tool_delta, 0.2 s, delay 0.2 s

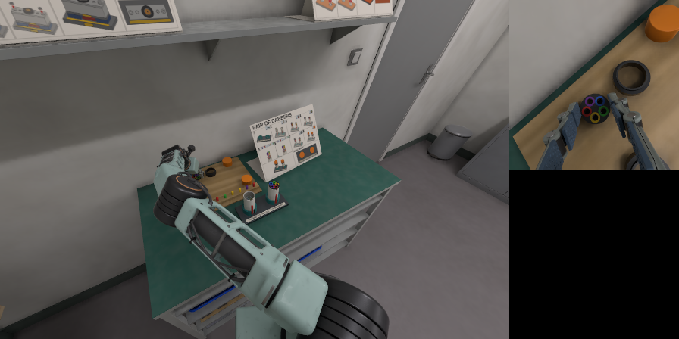R -304 699 695, -1 87 50, 100 1 0, 47. Base. Camera 737, 0 69 72, 100 0 0

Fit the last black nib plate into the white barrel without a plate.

R505513477505500491494
